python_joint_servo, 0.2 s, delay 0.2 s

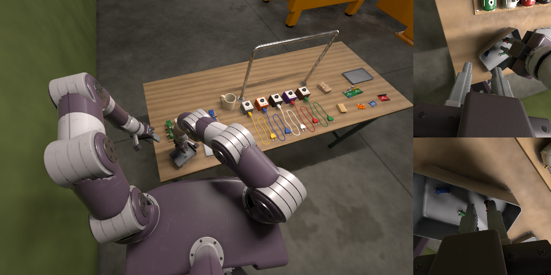R joints -35 78 26 48 1 28 -32, 435 74 36, -1 0 -100, 92 -39 -1, 19. L joints 14 36 38 89 50 25 -67, 433 210 195, 7 -31 -95, -11 -95 30, 32. Torso joints 900. Camera 8 -6 957, 47 -6 -88, -12 -99 0
right.servo_j([-0.610, 1.361, 0.455, 0.843, 0.009, 0.487, -0.566])
right.gripper.move(0.019)
left.servo_j([0.246, 0.637, 0.670, 1.552, 0.871, 0.428, -1.175])
left.gripper.move(0.032)
torso.move(0.900)

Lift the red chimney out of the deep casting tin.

right.servo_j([-0.590, 1.441, 0.420, 0.781, 0.003, 0.505, -0.666])
left.servo_j([0.247, 0.636, 0.671, 1.553, 0.872, 0.428, -1.176])
